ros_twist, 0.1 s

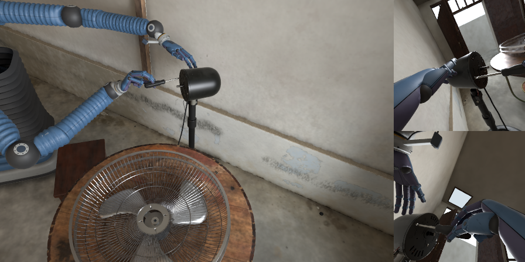R 901 -441 831, 87 -49 -5, -3 -15 99, 18, tips 15 26 145, 23 56 141, 7 61 142, -9 36 58. L 1038 -350 819, 4 -54 -84, -68 60 -41, 6, tips 62 -120 84, 26 -136 133, 1 -146 137, -19 -135 133. Camera 765 -1476 1616, 23 65 -73, 96 -29 5

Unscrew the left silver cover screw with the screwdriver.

right_twist: {linear: {x: 0.000, y: 0.000, z: 0.000}, angular: {x: -0.73, y: -0.04, z: -0.02}}
right_gripper: {position: 0.003}
right_thumb: {thumb_x: 0.000, thumb_y: 0.000, thumb_z: 0.000}
right_index: {index_x: 0.000, index_y: 0.000, index_z: 0.000}
right_middle: {middle_x: 0.000, middle_y: 0.000, middle_z: 0.000}
right_ring: {ring_x: 0.000, ring_y: 0.000, ring_z: 0.000}
left_twist: {linear: {x: 0.000, y: 0.000, z: 0.000}, angular: {x: 0.00, y: 0.00, z: 0.00}}
left_gripper: {position: 0.006}
left_thumb: {thumb_x: 0.000, thumb_y: 0.000, thumb_z: 0.000}
left_index: {index_x: 0.000, index_y: 0.000, index_z: 0.000}
left_middle: {middle_x: 0.000, middle_y: 0.000, middle_z: 0.000}
left_ring: {ring_x: 0.000, ring_y: 0.000, ring_z: 0.000}
